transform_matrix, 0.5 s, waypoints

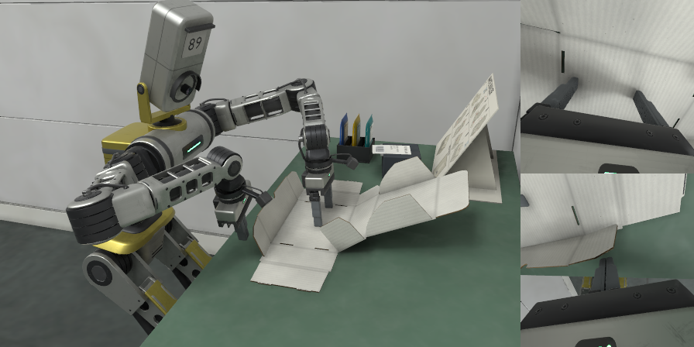R 318 -184 52, 4 29 -96, 2 -96 -29, 0. L 455 41 16, 10 0 -100, -1 -100 0, 100. Base. Camera 749 -1189 661, -33 86 -39, 94 34 -4
right matrix: 0.999 0.023 0.038 0.318 0.011 -0.957 0.289 -0.184 0.043 -0.288 -0.957 0.052; gripper: 0.000
left matrix: 0.995 -0.014 0.099 0.455 -0.014 -1.000 -0.002 0.041 0.099 0.000 -0.995 0.016; gripper: 0.100
base: 0.000 0.000 0.000

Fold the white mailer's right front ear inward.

right matrix: 1.000 0.025 0.010 0.398 0.021 -0.955 0.296 -0.139 0.017 -0.296 -0.955 0.067; gripper: 0.005
left matrix: 0.996 -0.018 0.085 0.452 -0.017 -1.000 -0.003 0.039 0.085 0.002 -0.996 0.003
